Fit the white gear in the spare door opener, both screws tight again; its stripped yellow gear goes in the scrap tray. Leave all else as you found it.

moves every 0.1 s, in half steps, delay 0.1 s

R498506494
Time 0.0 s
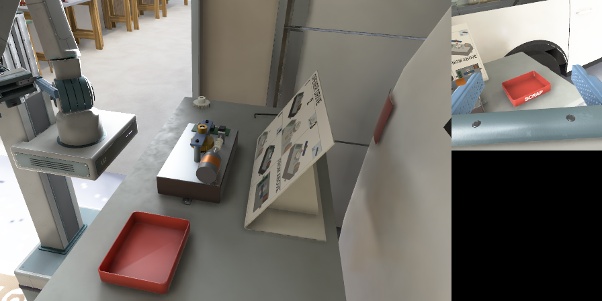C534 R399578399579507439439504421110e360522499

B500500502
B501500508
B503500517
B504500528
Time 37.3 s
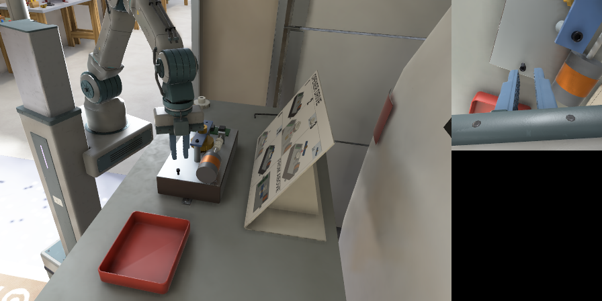C534 R476618413499600500598500518018e432535482

R513478515498602499500
R515478516500602500500
R515480516500602500500
R513482517500602500500
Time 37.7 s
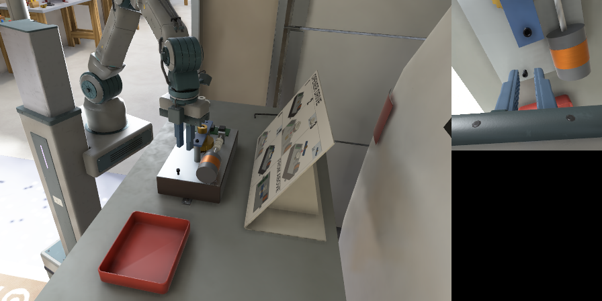C534 R479613417500600500586500448018e434535487

R512484519500602500500
R513486521500602500500
R515488521500602500500e508494539
R513488523500602500500
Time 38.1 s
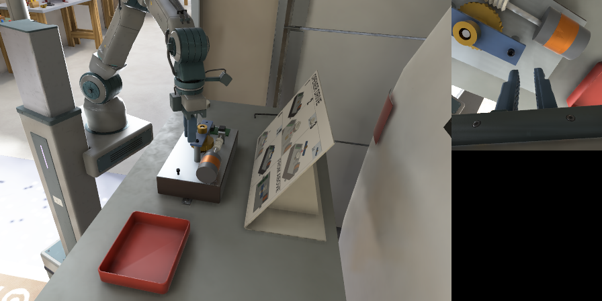C534 R482609422500600500529500404018e438535493

R513490523499600498500
R513494523500594500500
R509504516500572500500
R504516507500542500500
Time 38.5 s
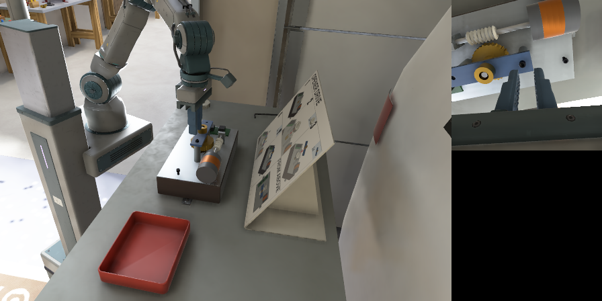C534 R485607427500600500462500407018e440535498

R501518502500518500500
hold
hold
hold
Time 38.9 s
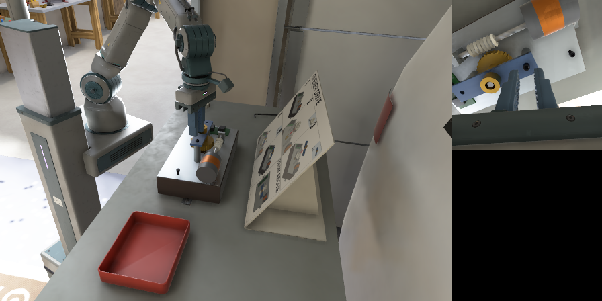C534 R485609428500600500451500413018e441536500

R501516496500500500497
R503530495500500500497
R503534497
R501526498
R499516498
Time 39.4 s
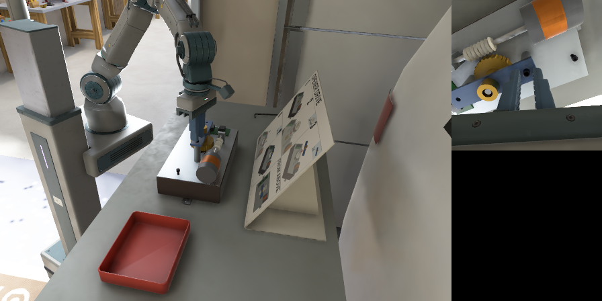C534 R486613427500600500451500413015e443537500

hold
hold
hold
R499502496500450500485
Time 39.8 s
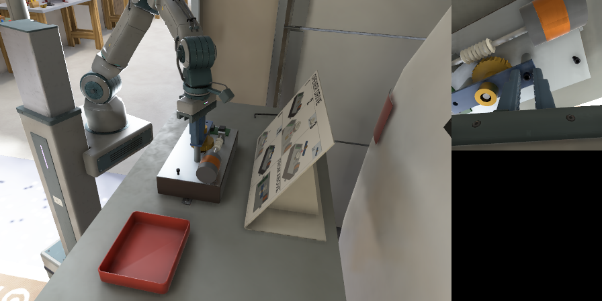C534 R486615427500600500451500413015e443537500

R499502496500400500500
R499502498500376500500
R499502496500376500500
R499502496501374502500
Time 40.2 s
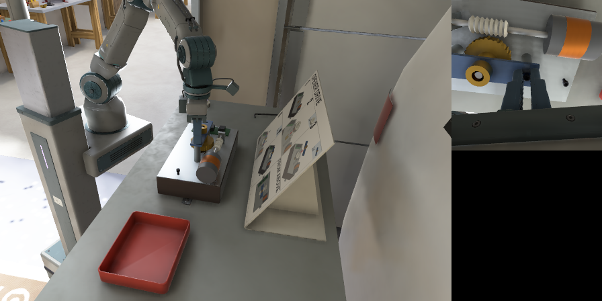C534 R486615428500600500516500401008e440535497

R499502496501374502500
R499502496500376500500
R499502496502376499500
R499502496501376502500
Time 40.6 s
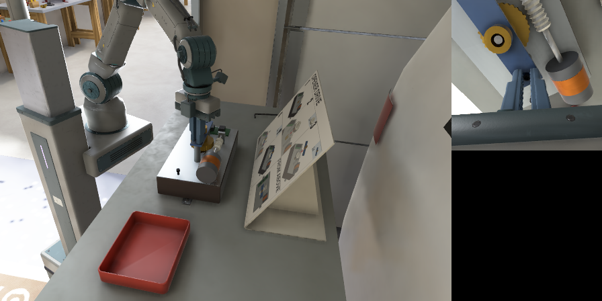C534 R486615428500600500587500450008e435533494

R501502496501376502500
R501502496500376500500
R501502496502374499500
R501502496500374500500
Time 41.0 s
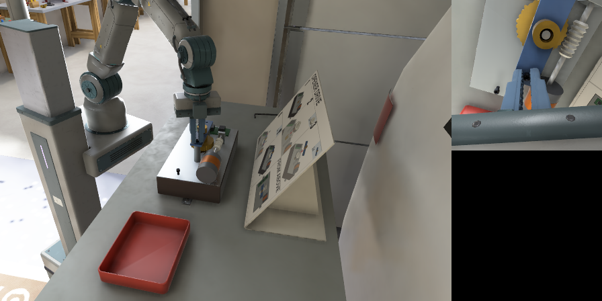C534 R486615428500600500593500536008e431532491

R501502496500376500500
R501502496500376500500
R501502496500376500500e481494493
R501502496500374500500
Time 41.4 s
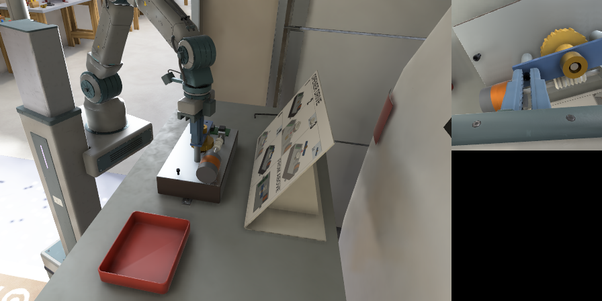C534 R486615428500600500531500595008e428531488

R501502498500374500500
R501502498500376500500
R501502498501376502500
R501502498501376502500
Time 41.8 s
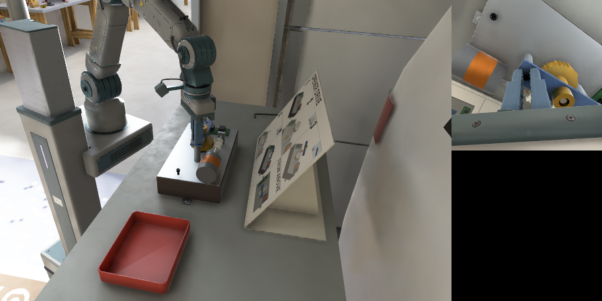C534 R486615427500600500445500584008e425531485

R501502498500374500500
R501502498502374499500
R501502498502376499500
R501502498500376500500
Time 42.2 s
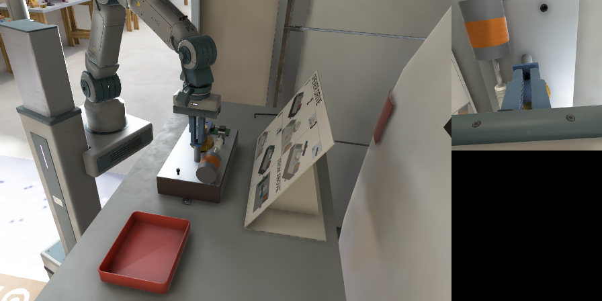C534 R486615427500600500400500510008e422531482

R501502498500382500500e486498494
R501502498500424500500
R501502498502470499500
hold
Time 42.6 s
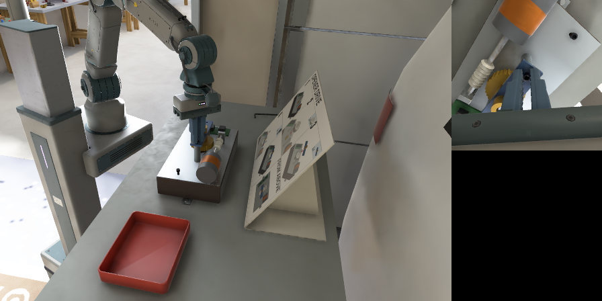C534 R486615427500600500416500446008e420531479

hold
R501502498499552498510
R501502498499602498507
R499502498500626500500
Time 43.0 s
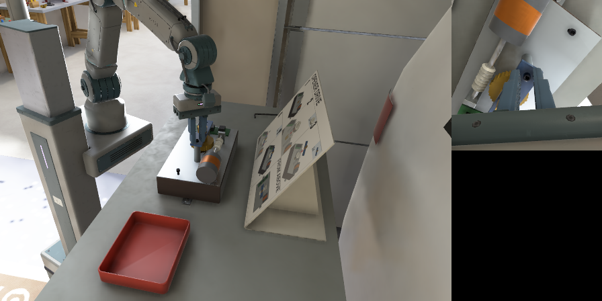C534 R486615427500600500406500466017e420531479

R498502499500626500500
R498502499500626500500
R499502498499626498500
R499502496499626498500
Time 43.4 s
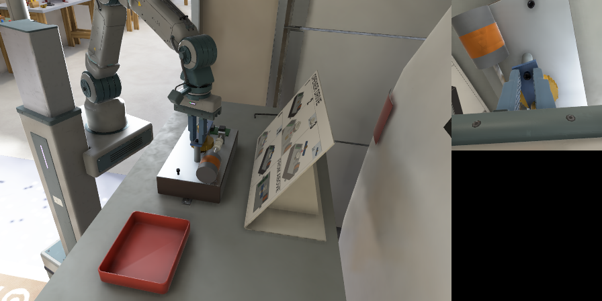C534 R486615428500600500415500552015e423531483

R499504498500624500500
R499504498500624500500
R499502498500626500500
R497502497500626500500
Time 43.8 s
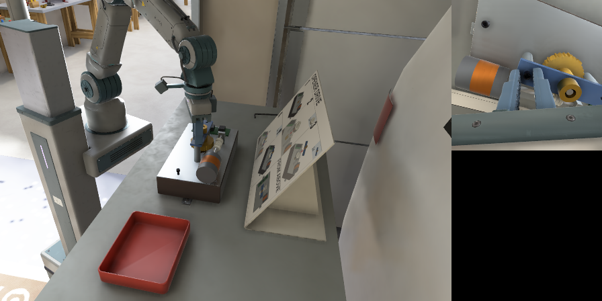C534 R486615427500600500487500599015e426531486

R499502498499626498500e510498520
R499502498499626498500
R498502499499626498500
R499502498500626500500
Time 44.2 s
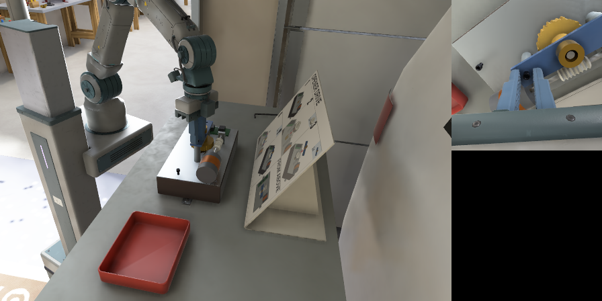C534 R486615427500600500570500572015e428532488

R501502498500626500500
R499502496500624500500
R498504499499624498500
R499504498499626498500
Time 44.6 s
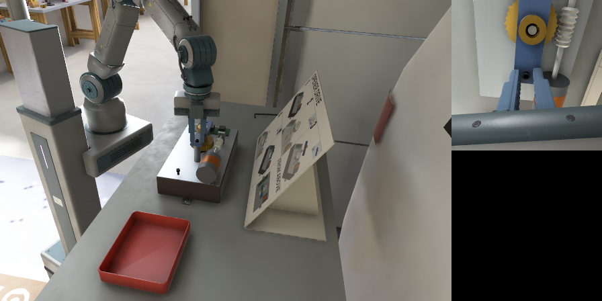C534 R486615427500600500600500491015e432533491

R499502498499626498500
R499502496500626500500
R499502498500626500500e516504526
R499502498499626498500
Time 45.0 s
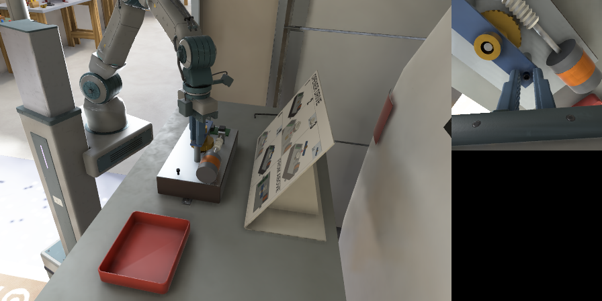C534 R486615427500600500554500416015e436534495

R497502497499608498484
R499504498500526500500
R501504498501434502500
R501502498502384499500
